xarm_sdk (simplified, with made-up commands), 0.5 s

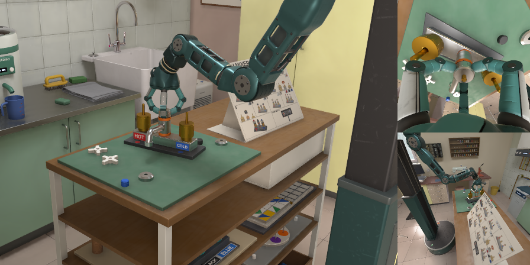R 583 15 120, 1 0 -100, -97 -26 -1, 32, tips 0 -24 136, 22 13 136, -21 12 136. Base. Camera -417 900 568, 65 -68 -35, -71 -70 4
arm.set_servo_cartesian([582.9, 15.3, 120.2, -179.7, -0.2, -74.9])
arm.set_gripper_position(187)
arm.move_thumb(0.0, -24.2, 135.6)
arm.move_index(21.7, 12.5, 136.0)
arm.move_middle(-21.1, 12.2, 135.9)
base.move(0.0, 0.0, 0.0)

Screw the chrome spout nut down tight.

arm.set_servo_cartesian([582.0, 15.2, 119.8, -180.0, 0.0, -40.1])
arm.set_gripper_position(232)
arm.move_thumb(0.0, -28.8, 136.1)
arm.move_index(24.4, 14.2, 136.3)
arm.move_middle(-24.8, 14.4, 136.2)
